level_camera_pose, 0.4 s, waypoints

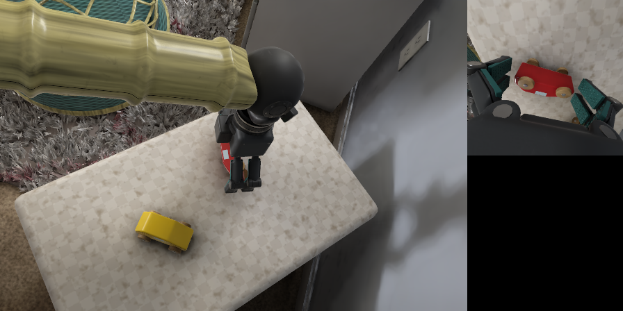R 97 579 261, -3 100 -2, 15 -1 -99, 112. Camera 1054, 15 90 41, 99 -17 0
R524645315497600498515499401112

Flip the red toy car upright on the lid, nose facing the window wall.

R522645315544589506514499401112
